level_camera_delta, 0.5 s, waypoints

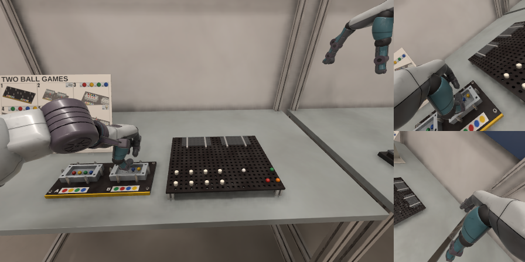R 455 106 565, 0 100 0, -39 0 92, 119, tips 21 -14 152, 30 130 154, 6 130 155. L -203 379 450, 2 99 14, -12 14 -98, 5, tips 24 -40 133, 26 -77 135, 9 -54 93. Base. Head -23 31. Camera 1244, 0 52 86, 100 0 0

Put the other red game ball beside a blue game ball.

R500501500t500500500 L696488471494503501501t500500500i500500500m500500500 B500500500
